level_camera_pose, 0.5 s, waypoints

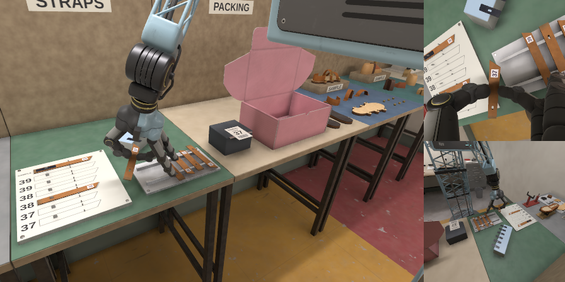R -196 404 612, -27 95 18, 96 25 9, 12, tips 0 -19 158, 30 113 167, 0 16 160, -30 111 168. Base. Camera 496, 3 49 87, 100 -5 0
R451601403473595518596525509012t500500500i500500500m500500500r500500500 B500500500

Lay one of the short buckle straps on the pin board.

R432602382472595511584530455000t500501499i500504496m500497498r500505496
